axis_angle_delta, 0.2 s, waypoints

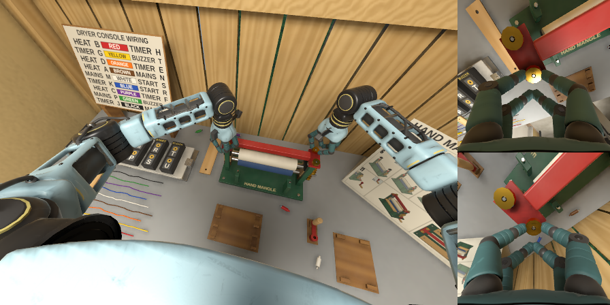R 565 -226 1017, 0 0 -100, 66 75 0, 18, tips 17 -17 129, 19 17 130, -19 4 130, -19 -5 130. L 479 124 1017, -1 0 -100, -47 -88 1, 18, tips 19 17 129, 19 -17 130, -19 -6 130, -19 3 130. Base. Camera 121 16 1548, 53 13 -84, 24 -97 0

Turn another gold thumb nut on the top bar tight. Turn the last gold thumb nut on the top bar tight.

right position: -0.1 -0.1 0.1; rotation: 0.00 0.02 -1.00 3.6; gripper: 0.3; thumb: 0.1 3.1 -1.8; index: 0.0 -4.6 -3.7; middle: 0.0 -4.2 -4.2; ring: 0.0 4.1 -4.0
left position: 0.0 0.1 0.1; rotation: -0.31 -0.25 -0.92 0.4; gripper: 0.5; thumb: 0.0 -0.4 -0.1; index: 0.0 0.7 -0.3; middle: 0.0 0.6 -0.3; ring: 0.0 -0.6 -0.4
base: 0.0 0.0 0.0
